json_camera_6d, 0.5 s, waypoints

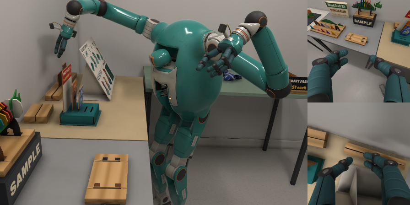R -473 -247 1347, -43 85 32, -38 -49 79, 25, tips 0 -23 146, 12 19 146, -12 20 147. L 172 -110 879, -73 68 -10, -39 -29 87, 53, tips 0 36 145, 12 -34 147, -12 -34 146. Base. Camera 528, 7 -93 -37
{"right": {"position": [-0.473, -0.247, 1.347], "rotation": [-0.822, -0.215, -0.527, -0.377, -0.488, 0.787], "gripper": 0.025, "thumb": [0.000, -0.023, 0.146], "index": [0.012, 0.019, 0.146], "middle": [-0.012, 0.020, 0.147]}, "left": {"position": [0.172, -0.110, 0.879], "rotation": [-0.565, -0.674, -0.475, -0.393, -0.287, 0.874], "gripper": 0.053, "thumb": [0.000, 0.036, 0.145], "index": [0.012, -0.034, 0.147], "middle": [-0.012, -0.034, 0.146]}, "base": [0.000, 0.000, 0.000]}

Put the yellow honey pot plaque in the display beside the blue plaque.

{"right": {"position": [-0.491, -0.263, 1.469], "rotation": [-0.365, 0.168, -0.916, -0.836, -0.492, 0.243], "gripper": 0.025, "thumb": [0.000, -0.023, 0.146], "index": [0.012, 0.019, 0.146], "middle": [-0.012, 0.019, 0.146]}, "left": {"position": [0.172, -0.110, 0.879], "rotation": [-0.567, -0.673, -0.475, -0.392, -0.286, 0.874], "gripper": 0.053, "thumb": [0.000, 0.036, 0.145], "index": [0.012, -0.034, 0.147], "middle": [-0.012, -0.034, 0.146]}, "base": [0.000, 0.000, 0.000]}
